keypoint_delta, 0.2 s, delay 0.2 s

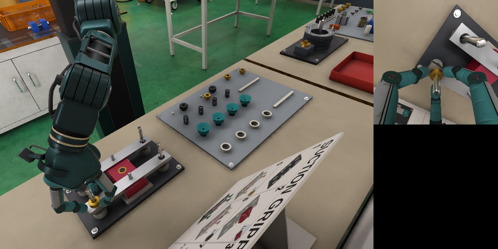R -220 431 274, 0 100 0, 67 0 75, 30, tips 0 -23 152, 20 12 152, -20 12 152. Base. Camera 1350, -4 66 75, 100 6 0

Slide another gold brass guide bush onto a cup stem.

R500446501504501503498500497t500500500i500500500m500500500
